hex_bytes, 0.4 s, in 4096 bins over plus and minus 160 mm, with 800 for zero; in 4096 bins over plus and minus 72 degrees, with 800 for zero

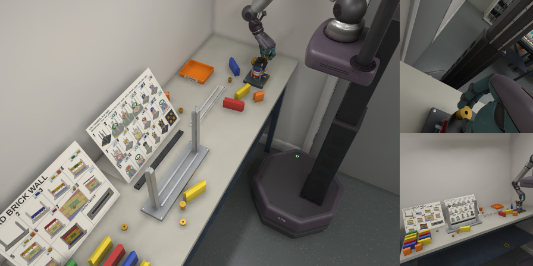R 343 1107 1472, 1 100 0, 80 0 -60, 12, tips 6 35 122, 24 57 124, 7 66 126, -10 42 56, -22 41 51. Base. Camera 1258, 0 76 65, 100 0 0

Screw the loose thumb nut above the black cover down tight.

8067FD7FC8047F985FFE98278247ED7FA7EA7FB7FB7CC7EB8008008008008008007FC7FD7FF
